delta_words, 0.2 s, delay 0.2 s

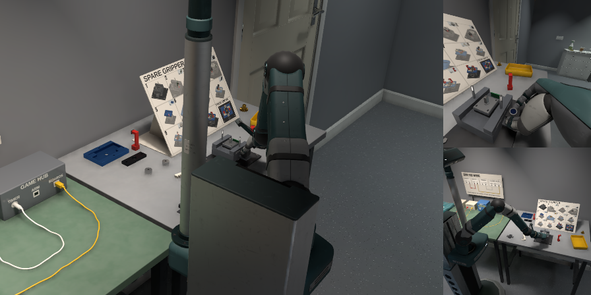R 142 952 1701, -46 81 37, 59 -2 80, 9, tips 16 30 124, 16 63 125, 7 45 63. Base. Camera 1017, 3 49 87, 100 -6 0

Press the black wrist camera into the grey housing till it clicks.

R down 6 close 9t501514496i502486495m500500500 B500500500
